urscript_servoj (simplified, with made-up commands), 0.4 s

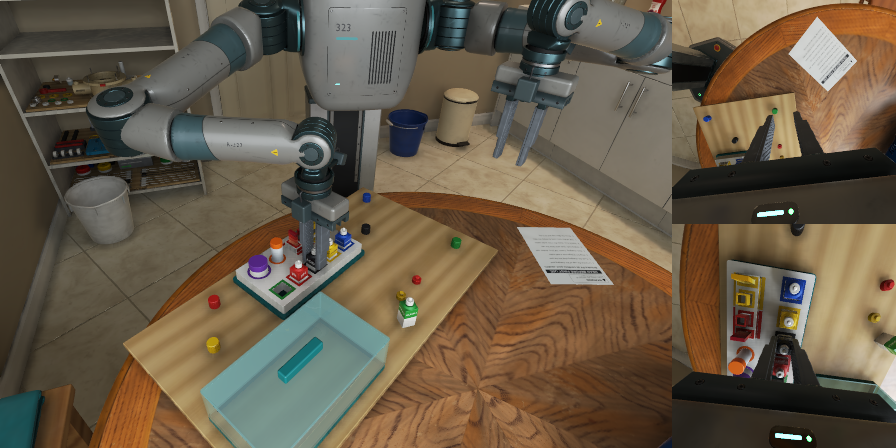R joints 75 41 -85 116 78 -91 125, 527 -176 821, 0 0 -100, 76 65 0, 25. L joints 92 48 -75 125 101 -103 28, 481 225 1010, 0 0 -100, 77 64 0, 36. Torso joints 652. Camera 1129 -252 1382, -78 15 -61, 17 99 3
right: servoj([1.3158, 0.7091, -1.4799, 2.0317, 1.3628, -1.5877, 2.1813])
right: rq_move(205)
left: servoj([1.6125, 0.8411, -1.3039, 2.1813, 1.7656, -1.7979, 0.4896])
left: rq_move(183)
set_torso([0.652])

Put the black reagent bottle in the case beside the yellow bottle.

right: servoj([1.3111, 0.7078, -1.4816, 2.0292, 1.3578, -1.5842, 2.1800])
right: rq_move(226)
